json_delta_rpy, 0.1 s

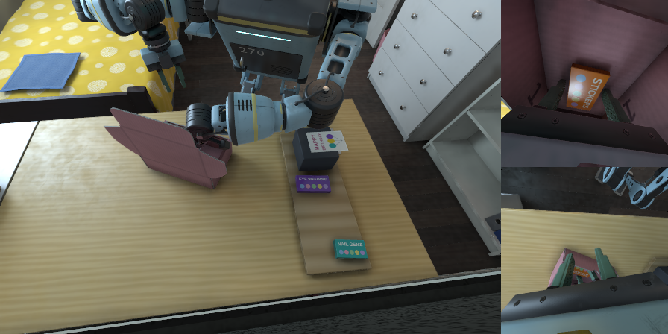R 363 -238 151, 10 16 -98, -63 77 6, 39. L 530 -146 18, -3 -34 -94, 100 -6 0, 68. Base. Camera 886 143 653, -50 -12 -86, -26 96 2

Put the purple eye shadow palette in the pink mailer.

{"left": {"position": {"x": -0.8, "y": 0.4, "z": 13.0}}}
